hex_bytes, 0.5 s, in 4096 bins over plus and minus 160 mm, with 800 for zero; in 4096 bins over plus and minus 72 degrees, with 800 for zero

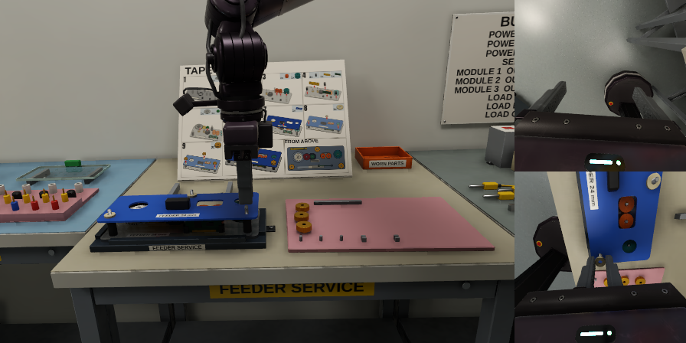R -26 223 570, 0 100 0, 2 0 100, 17. L -429 150 269, 0 100 0, 65 0 76, 110. Base. Camera 307, -1 31 95, 100 4 0

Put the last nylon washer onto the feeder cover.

8017FF881800800800FFF800800800800800800000800800800
